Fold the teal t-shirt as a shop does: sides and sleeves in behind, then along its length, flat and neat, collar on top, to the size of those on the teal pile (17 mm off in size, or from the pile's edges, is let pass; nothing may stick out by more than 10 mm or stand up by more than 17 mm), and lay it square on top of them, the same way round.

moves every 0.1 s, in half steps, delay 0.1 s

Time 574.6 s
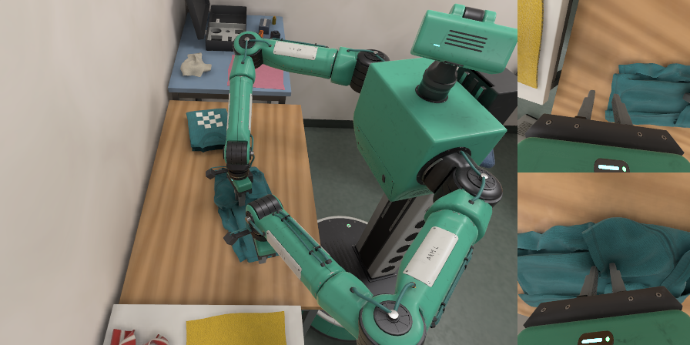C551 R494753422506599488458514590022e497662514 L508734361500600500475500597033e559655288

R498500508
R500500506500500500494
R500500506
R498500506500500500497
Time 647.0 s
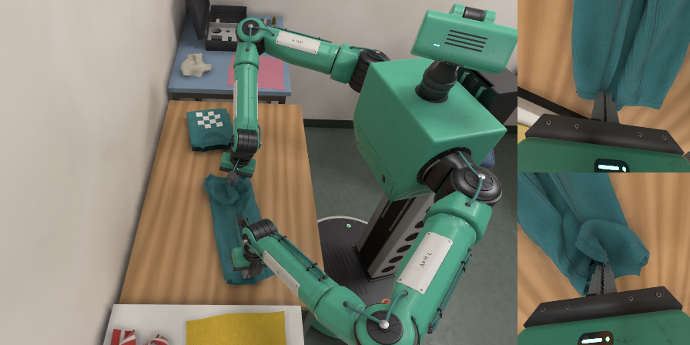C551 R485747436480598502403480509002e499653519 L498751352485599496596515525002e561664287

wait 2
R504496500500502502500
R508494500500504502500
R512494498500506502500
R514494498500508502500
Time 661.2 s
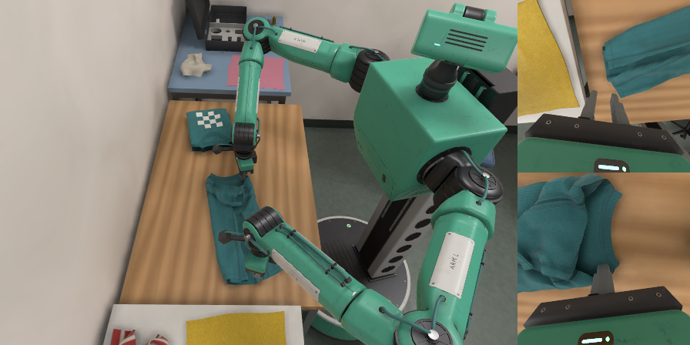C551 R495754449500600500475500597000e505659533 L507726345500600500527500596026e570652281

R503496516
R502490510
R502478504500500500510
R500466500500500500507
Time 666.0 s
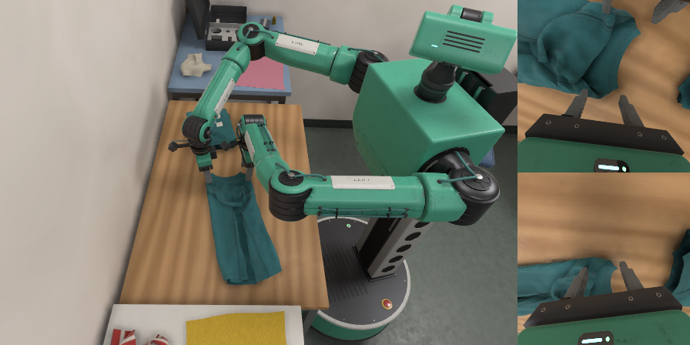C551 R464748445510599499474504597060e500658522 L495748449493600494475504597060e524667367

R504526500e498510490 L502524498
R502520500 L502518498
R502516500 L502514500
R502508498 L502508500
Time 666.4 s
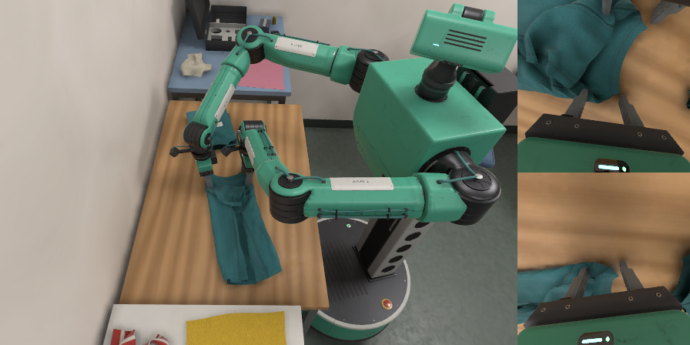C551 R464753445510599499474504597060e499660521 L495753449492600494475504597060e525671368

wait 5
L502498498
hold
hold
hold
R502500500 L502500498
R502502498500500500492 L502502498500500500492
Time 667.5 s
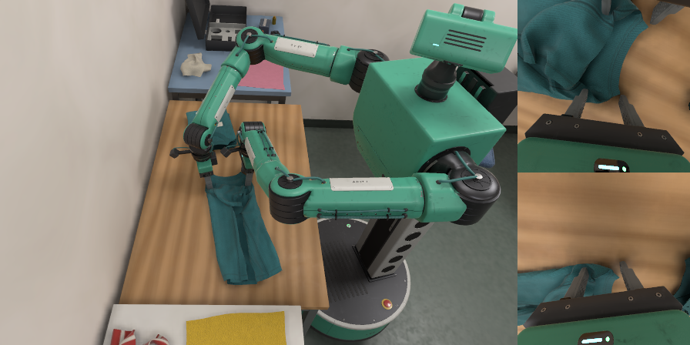C551 R464754445510599499474504597060e499661520 L495754449492600494475504597060e525672368

R504502496 L504502494
R504500492500500502490 L506500492500500500486
R504500490 L506500490
R504500490502500500490 L504500490500500500490
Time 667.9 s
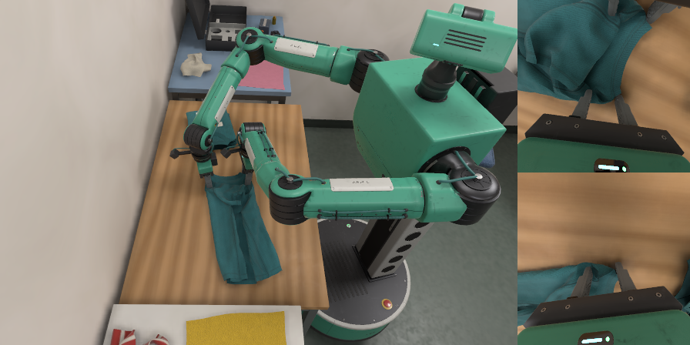C551 R464754444510600499474504597044e499661520 L495755448493600494475504597044e525672367

R506500490502500500490 L504500488500500500490
R506500490500500500493 L504500490502500500492
R506500490 L504500490
R504500490500500500490 L506500490500500500492
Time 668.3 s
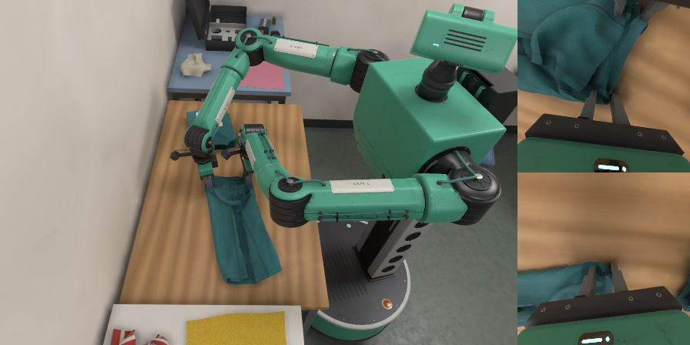C551 R464754442510600499475504597027e498661518 L496755446493600494475504597026e525672365

R504500488500500500490 L506500488e500492492
R506500488500500500493 L504500488500500500492e500494492
R506500488 L504500488
R504500490502500500496 L504502490500500500496
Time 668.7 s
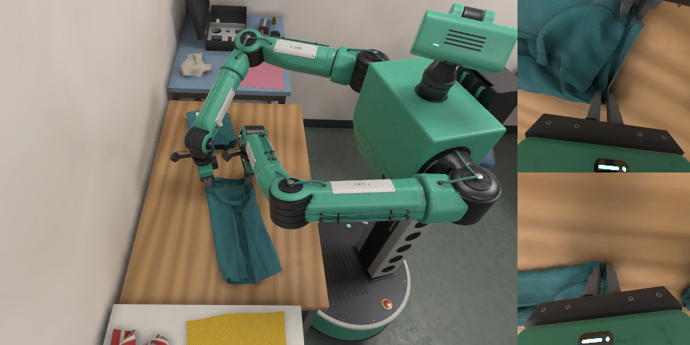C551 R465754440510599499475504597011e498661517 L496754444493600494475504597011e525670363

R504500490 L506502490
R504500492 L506500490
L504500492
hold
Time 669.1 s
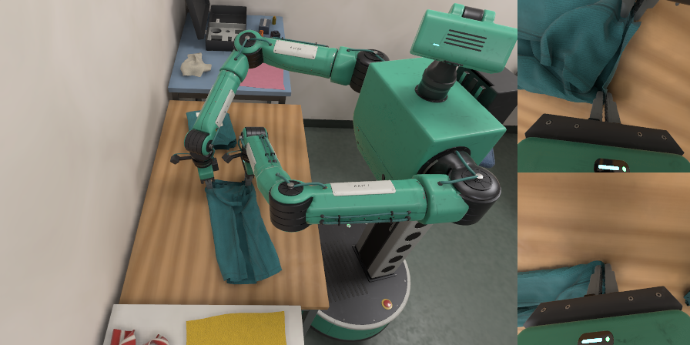C551 R465754439510599499475503597006e497661515 L497754443493600494475504597005e525670361

L502502496
R502500498
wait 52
R502494498 L502496496
R502490498 L502490498
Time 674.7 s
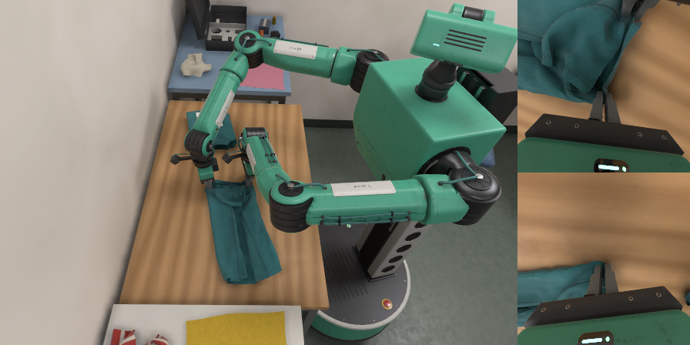C551 R465754438510599499475503597006e497661515 L497754443493600494475504597005e525670361

R502486500 L500486502
R502484506 L500486508500500502495
R498486512500500502500 L499486518502500502500
R495490518502500502500 L499490524
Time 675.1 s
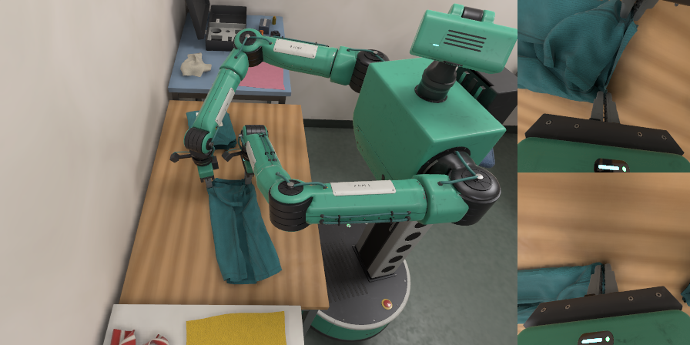C551 R465752439510600499475503597006e497660516 L497752443492600494475503597003e525669361

R493492522 L497492528502500500500
R493492522 L497492530502500500500
R495492522502500500500 L497492530
R495490520 L497492528502500502500
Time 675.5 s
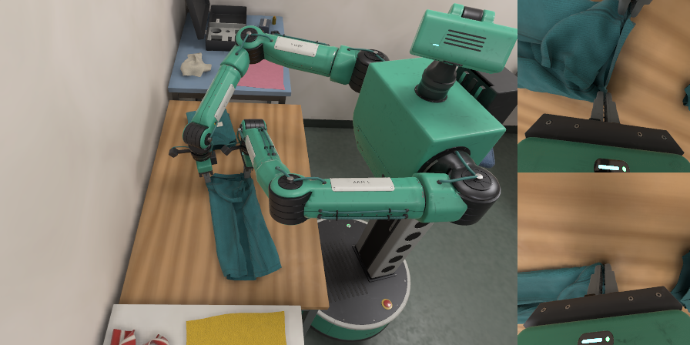C551 R463751444509600500475502597006e499659519 L495751450492600496475502597003e525670366

R497492520502500502500 L497492524
R497492518502500502500 L497492520504500502500e501500518
R498494514 L499494518e501498516
R498494510502500500500 L498496512
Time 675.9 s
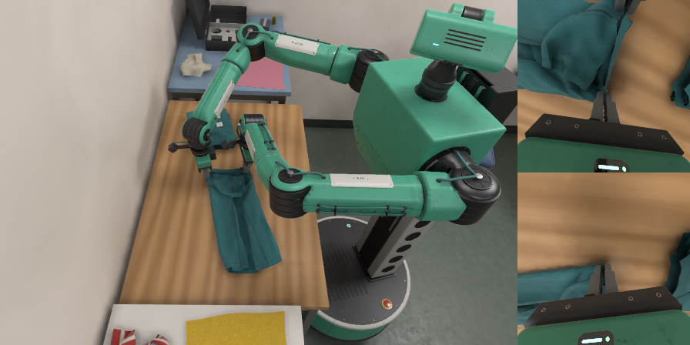C551 R462749448509600501474501597006e500658522 L494749455491600497475500597003e525670371

L500498506
hold
hold
hold
hold
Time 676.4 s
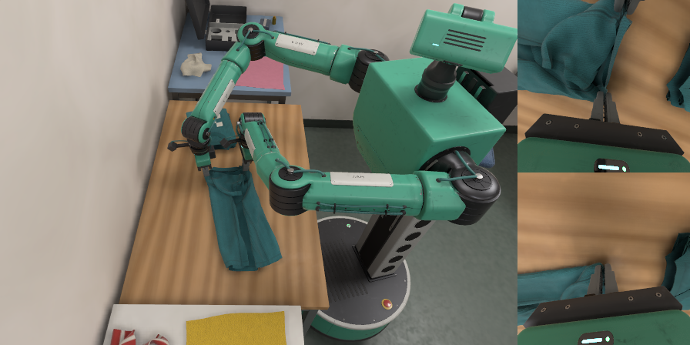C551 R462749449509600502474500597006e500658522 L494749456491600498475500597003e525669372

hold
R502498498
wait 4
R504496496 L504496498
R506488490 L506488492
R507476480 L507476482
R511464468 L511464470
R515454459 L515456461
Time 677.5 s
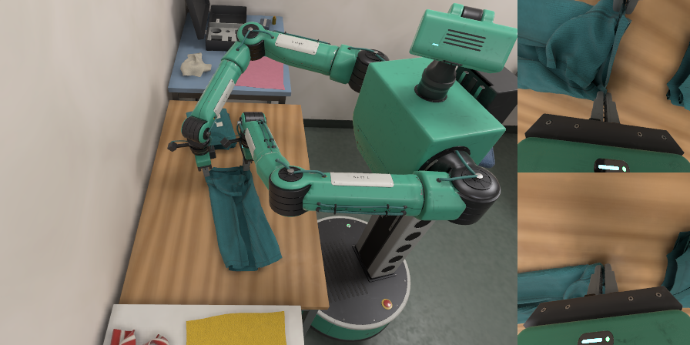C551 R462747447509600502474500597006e499657521 L495747455491600498475500597003e525668370

R518446453e491472470 L516448455
R518444451500498500500 L518446453500498498500
R518442449 L518442451
R518442449e495490480 L518444451e504462452
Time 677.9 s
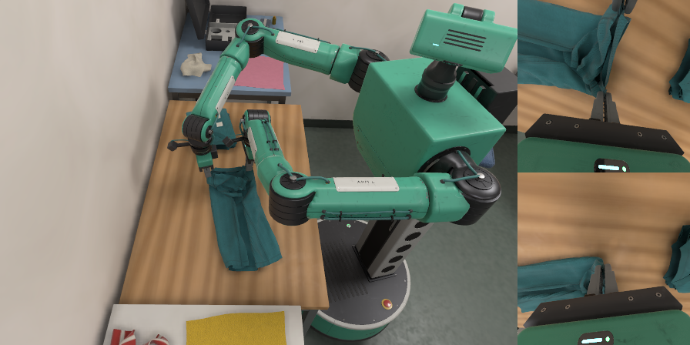C551 R465738439509600502474500597006e498652517 L497739447491600498475500597003e524662360

R518442447e493476464 L518442449498498500500
R520446447 L518446449
R520444445502498500500 L520446447502498500500
R520446445504498500500 L520446445
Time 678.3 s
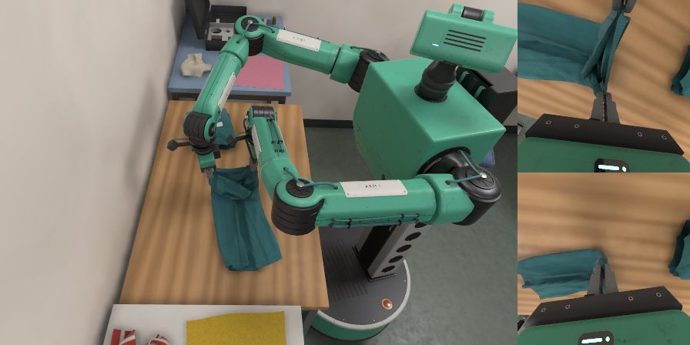C551 R469726428509600502473500596006e497646510 L501726436491600498474500596003e525654349

R520448441506498502500 L522450443506500502500
R522454439506500502500 L522456441506500502500
R524468437508500504500 L522470439508498502500e527486421
R524486435510498504500 L524486437512498502500
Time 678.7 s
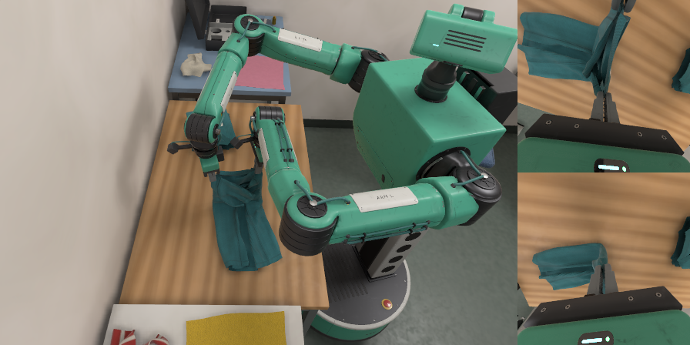C551 R473715416508599506472496596006e495641499 L505715425490599501473496596003e529649335

R526500431514498504500 L524498435514498504500
R526506429516498505500 L524506431516498503500
R526510433516500505500 L524510435516500503500
R524516439514500506500 L522516441516500503500
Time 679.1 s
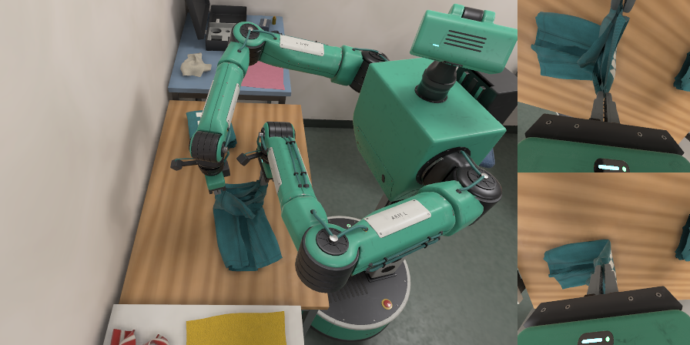C551 R477714404506599514472488595006e495639482 L508714413488599509472488595003e537650316

R522530445514498506500 L520530449516500503500
R518544449516498505500 L518544453516498503500
R518552451516498505500 L518552453516498505500
R518554453514500506500 L516552453516498505500e560538438
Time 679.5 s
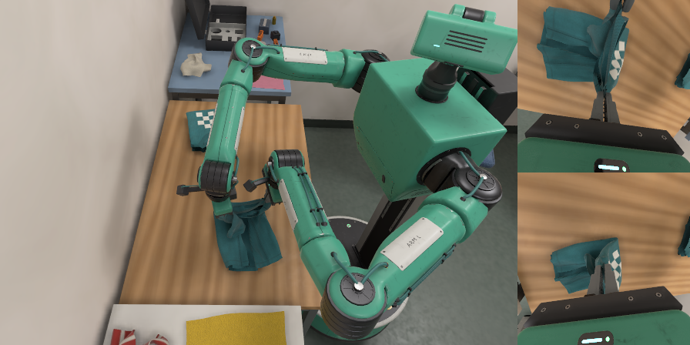C551 R481721390501596527472474592006e497642463 L513721399485596522472475593003e548658300

R518552455514500506500e525534417 L516552455514500504500
R519552457514498506500 L517550459514500504500
R516548455514498506500 L517550459516498505500
R518552455514500506500 L517552459516498505500
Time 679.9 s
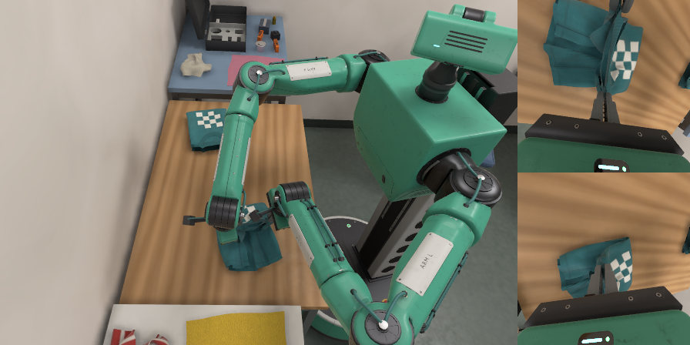C551 R484732380498593537472463589006e502649446 L516732389481593532473464589003e560665288

R517548459512500506500 L515548459514500504500
R515544463510498504500 L515544465512500504500
R511534474508498504500 L511534474508498504500
R509524482506500504500 L507524482506498502500
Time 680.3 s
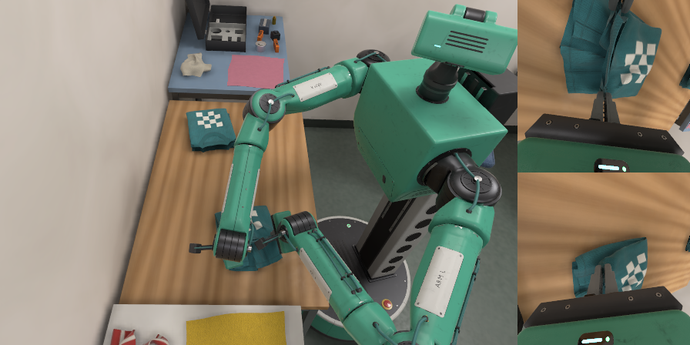C551 R488743370495589546473454585006e509659430 L519743380478589541474454585003e574673279

R506512492 L504512490
hold
hold
hold
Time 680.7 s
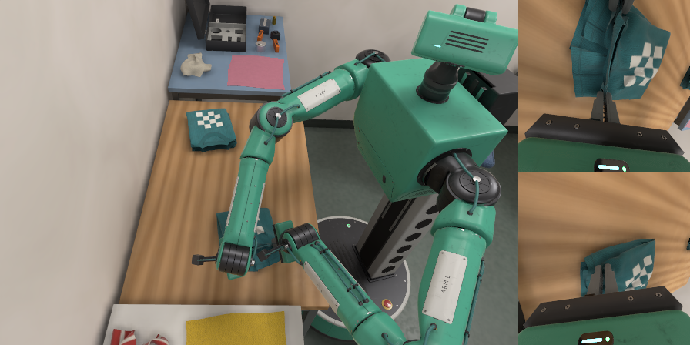C551 R489746367494587549474451583006e513663425 L520746377477587543473452583003e578675277

R502498502
hold
R502500504 L502498504
L502498506
R500498504
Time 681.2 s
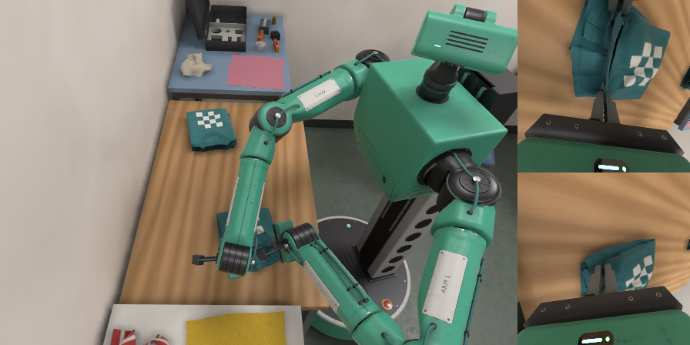C551 R489746367494587549474452583006e513663425 L520746377477587543473452584003e578675277

hold
hold
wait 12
R502502502 L502502502
R502506500 L504506500
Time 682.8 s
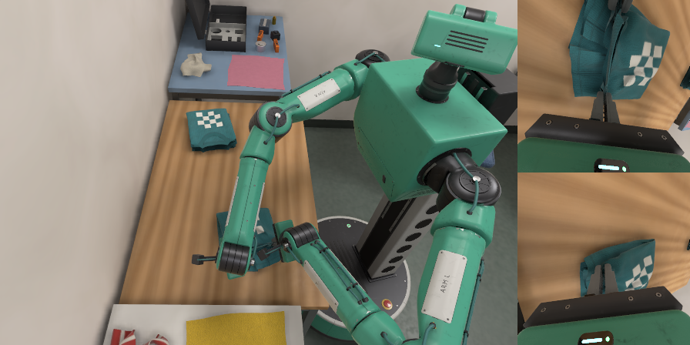C551 R489746368494587549474452583006e513664425 L520746377477587543473452584003e578675277

R502510500 L504510498
R502508500500500500512 L504508498500500500515
R502504500
L502502502
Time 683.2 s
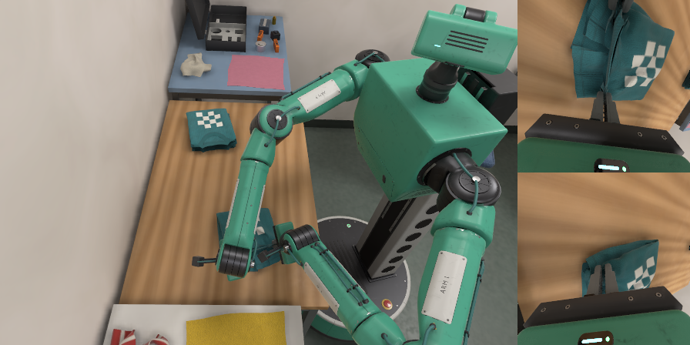C551 R489748367494587549474452583016e514665424 L520748377477587543473452584003e579676277

hold
hold
hold
hold
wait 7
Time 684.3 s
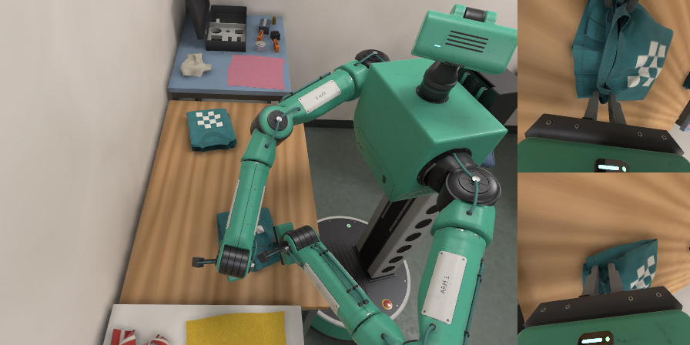C551 R489748367494587549474452583018e514665424 L520748377477587543473452583018e579676277

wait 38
R504498498 L504498498
R506498492498500498500 L506498490498500500500
R507498484496498498500 L507498484496500500500
R509498480494498498500 L509498480494500498500
R511498476490500498500 L509498476490500496500
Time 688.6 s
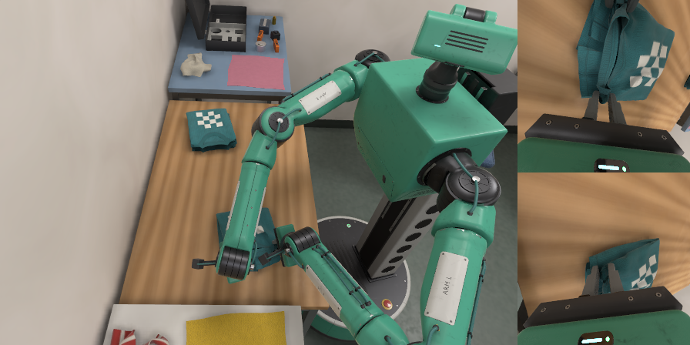C551 R489748365494588548473453584018e515666423 L521748375477588542473453584018e580676276

R511498474486500496500 L509498474486500496500
R511498476482500495500 L509498474482500495500e492480500
R511498478478500493500 L511498476478500493500
R509494476476500493500 L509494476476500493500
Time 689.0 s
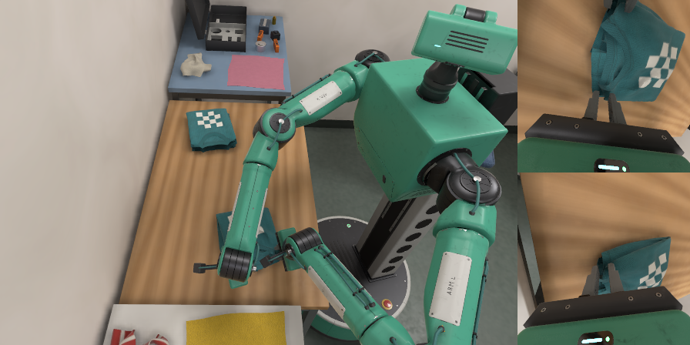C551 R491748359497592540471461588018e515666423 L523748369480592534472461588018e581673275

R509494476478500493500 L509494476476500493500
R509490478478500493500 L509492476478500493500
R509488480478500493500 L509490480478500493500
R504480488482500495500 L508482488482500495500
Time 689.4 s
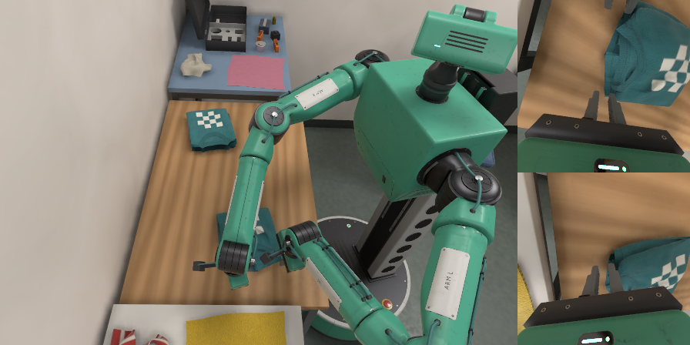C551 R493748353502597524470477593018e512665427 L525747363485597518470478593018e577669277

R504476494486500496500 L506476496486500496500
R502470498490500496500 L506470498490502498500
R502466500492500496500 L506466500492502498500
R498466502494500498500 L504466502494500498500
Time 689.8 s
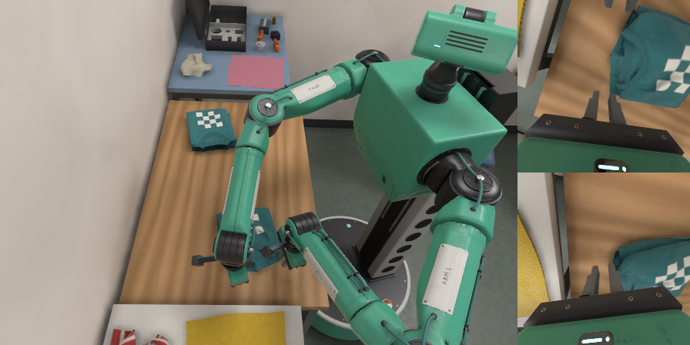C551 R493744351504599514469488594018e508662432 L526744362488599509470488595018e574666278

R498468504496500498500 L502468504494500498500
R496470506496500498500 L502470508496500498500e486478508
R496468508 L502470510496500498500
R496470508498500500500 L502472510
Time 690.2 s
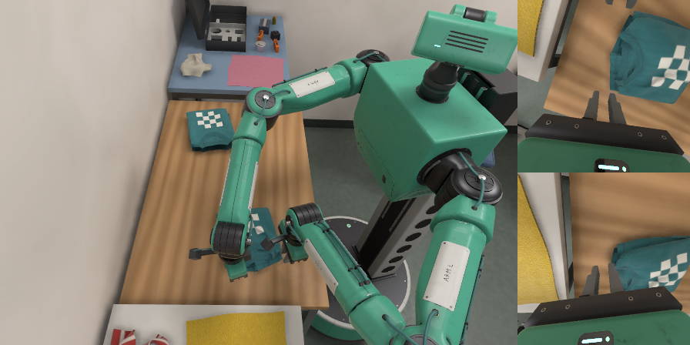C551 R493737351506599510469493595018e506659435 L526736362489599504470493595018e572662279

R496474508498500500500 L504476510498500500500
R496480508 L502480508498500500500
R498484508498500498500 L500484508
R498490506 L500490506
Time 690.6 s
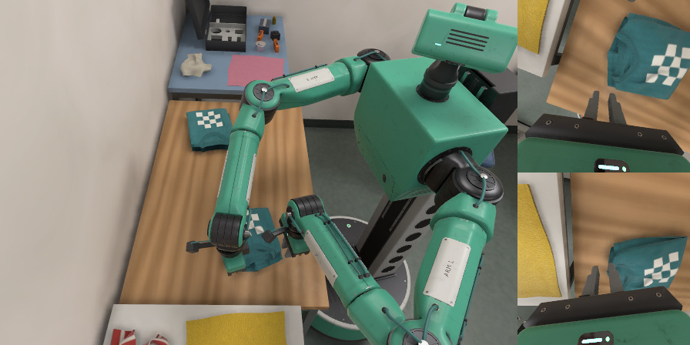C551 R492732353506599509469494595018e505655437 L527732363490599503470494595018e570659280

hold
hold
hold
R504502506502500502503 L500502504502500500503
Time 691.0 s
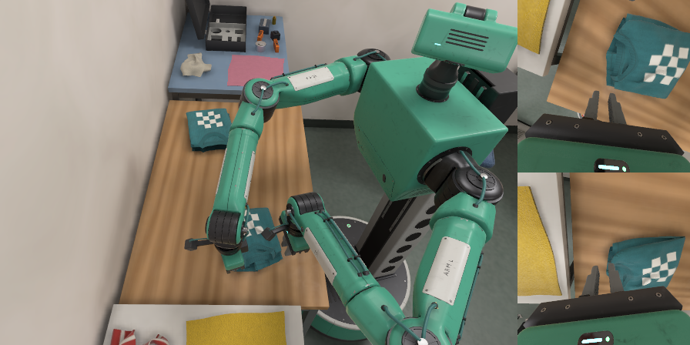C551 R491731353507599508469495595018e505655438 L526731364490599503470494595018e570658281

R504506508506500504506 L498506508506500502506
R504510510510500504500 L498510510512500504500
R502512512512500504505 L498514512516500505505
R505516516516500505500 L496516512516500505500
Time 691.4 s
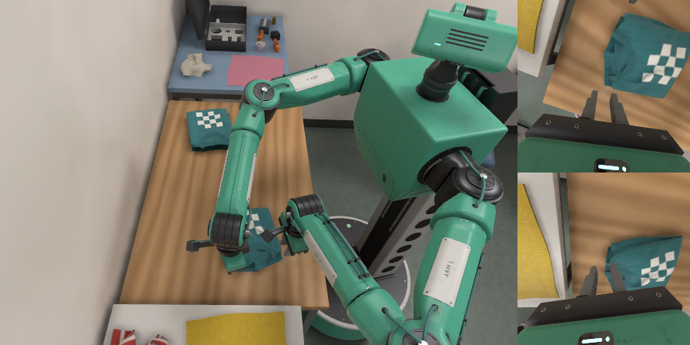C551 R492732354506599512469490595024e506655437 L526732365489599507470490595024e571660280

R505518516516500505505 L496518514518500505505
R505520516516500505500 L494518514518498505500
R505518516516500505504 L496518514520500507504
R504516514516500505500 L496514514518500507500
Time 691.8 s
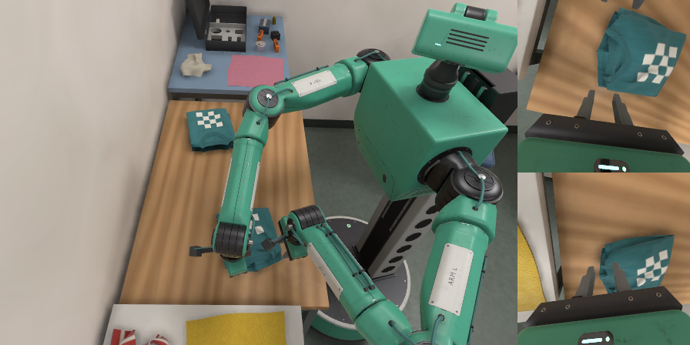C551 R492736357502597523470479593034e508657432 L525736367485597519470477593034e576665277

R504514514514500506500 L498514512516500505500
R504512512512500504500 L496510512514500504500
R502508510508500504500 L498508508510500504500
R502502506504500502500 L500504506
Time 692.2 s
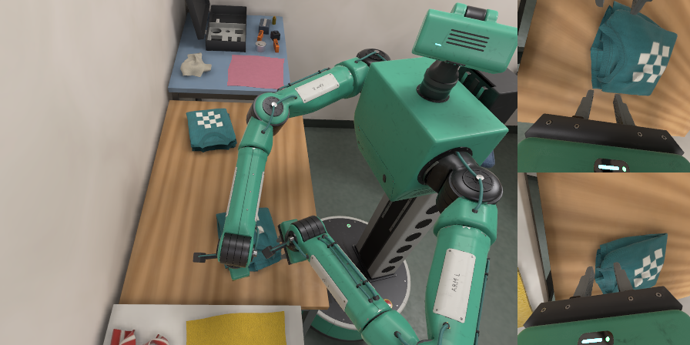C551 R493740359499594533471468590038e511659428 L524739369481593531472465589038e581669275

R502498504502500500503
R502498504500500500500 L500498504500500500500
hold
hold
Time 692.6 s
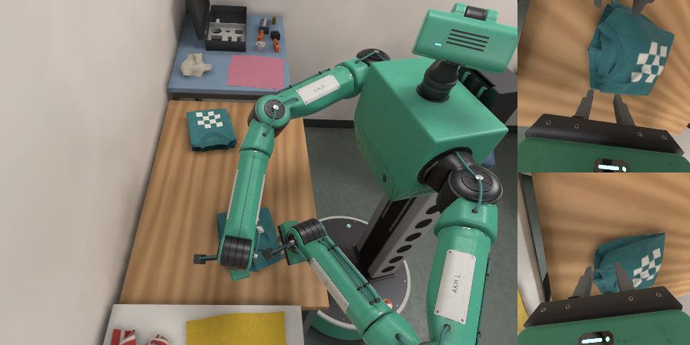C551 R493740359498593535471466589041e512659427 L524740369480592533472463588038e581670275

L502498502
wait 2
R500498512498500498500 L500498504498500500503
R499496522496500498500 L500498508
R497494534492502496500 L498500512498502498500
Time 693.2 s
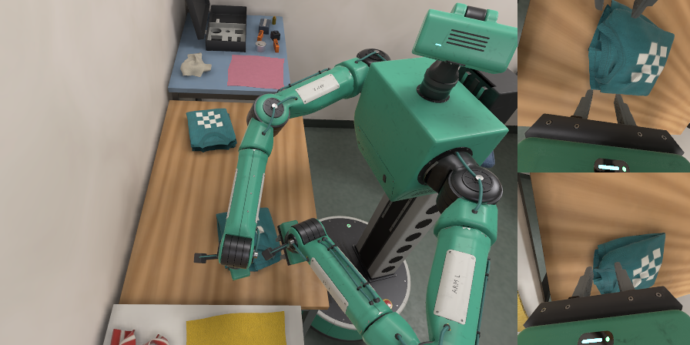C551 R493741360499594535471466589041e511659428 L524740369480592533472463589041e581670275

R497494540490502494503 L498502514496502496500
R497496542488500492500 L498502514496502496500e474496513
R499496542488500492503 L498504514496502498504e476494511
R499496540488500492500 L498504512496502498500
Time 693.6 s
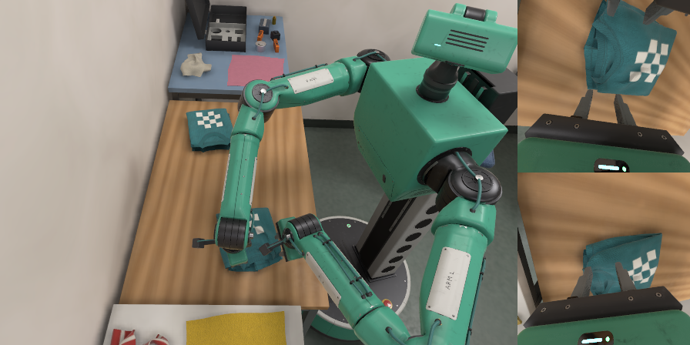C551 R492740368503596527470475592045e504657439 L523741372483594531473466590045e577669277

R499494538488502492500 L498506510494504498500
R499496534488502490500 L500508510494504498500
R499496530488500490503 L500510510496502498503
R501496524488500492500 L500510508496502498500
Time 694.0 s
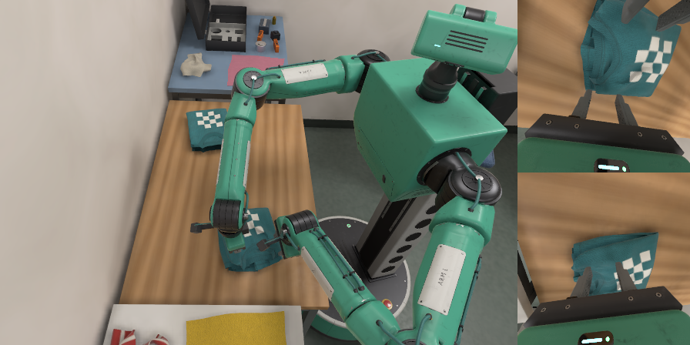C551 R492739375508598520470483594045e499656452 L523742374485595528474469591045e573669279

R501496520486500492500 L500510506496502496500
R503496516488502492500 L500512506494504496500
R502498512488502492500 L500514506
R502498506490500494500 L502514504496502498500
